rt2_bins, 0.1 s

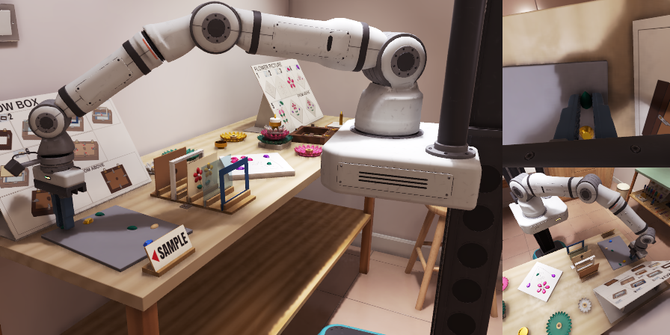R 667 398 789, 0 0 -100, 98 -19 0, 14. Base. Camera -43 1089 1200, 36 -88 -31, -93 -37 0

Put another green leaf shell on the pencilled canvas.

0 128 127 137 128 128 128 224 128 128 128
